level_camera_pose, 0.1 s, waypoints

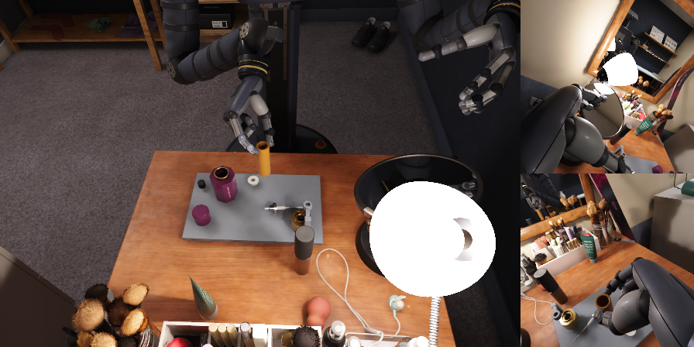R -26 510 481, 41 70 -58, -82 1 -57, 10, tips 15 29 124, 15 64 125, 6 45 62, -10 42 56, -22 42 51. L 276 353 471, -89 39 -23, -24 2 97, 96, tips 15 12 123, 21 -106 124, 4 -106 125, -13 -107 122, -28 -104 102. Camera 674, -4 78 62, 100 5 0
R494627370541570442418501443010t500500500i500500500m500500500r500500500l500500500 L569588368411539477476502597096t500500500i500500500m500500500r500500500l500500500

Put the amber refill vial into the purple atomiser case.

R478620371541570441418500443000t501514496i502486496r500501500
